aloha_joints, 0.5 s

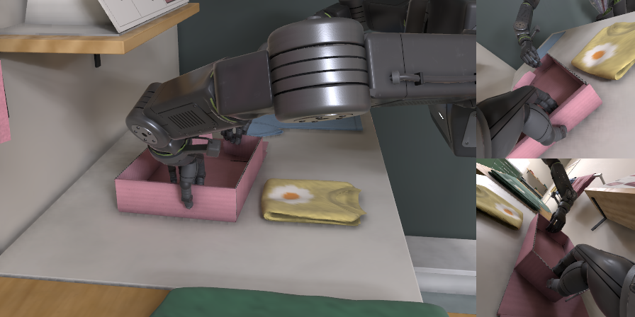R joints 94 66 -113 112 123 -23 -47, 481 -158 43, 12 28 -95, 40 86 30, 0, tips 12 32 104, 17 44 106, 4 43 105, -11 44 102, -23 40 92. L joints 101 40 -119 88 -41 49 109, 520 117 34, 0 -3 -100, 7 100 -3, 26, tips 13 -23 103, 18 -62 105, 4 -62 105, -10 -60 102, -23 -59 92. Torso joints 618. Base. Camera 326 925 429, 13 -92 -37, -99 -14 -1
[1.754, 0.697, -2.071, 1.533, -0.719, 0.847, 1.895, 0.32, 0.013, -0.023, 0.103, 0.018, -0.062, 0.105, 0.004, -0.062, 0.105, -0.010, -0.060, 0.102, -0.023, -0.059, 0.092, 1.644, 1.145, -1.971, 1.963, 2.153, -0.402, -0.824, 0.00, 0.012, 0.032, 0.104, 0.017, 0.044, 0.106, 0.004, 0.043, 0.105, -0.011, 0.044, 0.102, -0.023, 0.040, 0.092, 0.618, 0.000, 0.000, 0.000]

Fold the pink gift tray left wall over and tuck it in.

[1.753, 0.698, -2.074, 1.527, -0.720, 0.855, 1.892, 0.26, 0.013, -0.025, 0.103, 0.018, -0.058, 0.104, 0.004, -0.060, 0.105, -0.010, -0.058, 0.101, -0.023, -0.059, 0.092, 1.635, 1.146, -1.964, 1.962, 2.162, -0.400, -0.836, 0.00, 0.013, 0.051, 0.097, 0.016, 0.033, 0.103, 0.004, 0.041, 0.104, -0.010, 0.041, 0.101, -0.023, 0.040, 0.092, 0.617, 0.000, 0.000, 0.000]
